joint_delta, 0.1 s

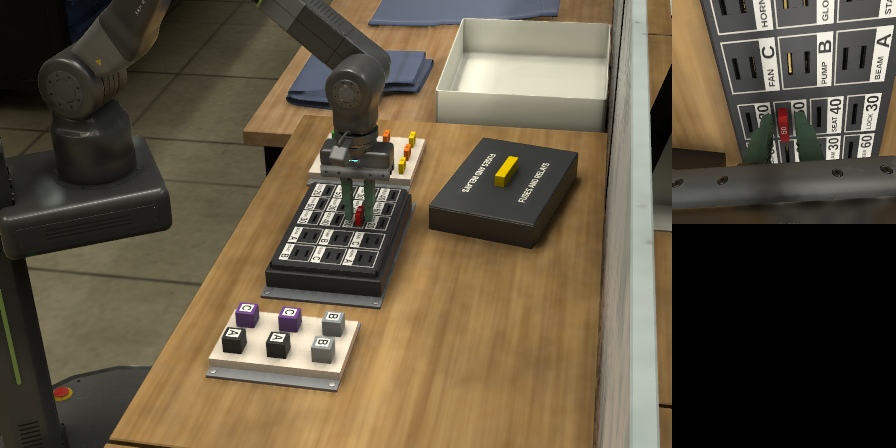R joints 39 47 80 0 53 -98, 436 -394 68, 0 0 -100, -85 52 0, 22. Torso joints 487. Base. Camera -72 -1904 963, 26 83 -50, 95 -32 -4

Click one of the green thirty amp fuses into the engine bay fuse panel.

R500497498500506500500 B500500500
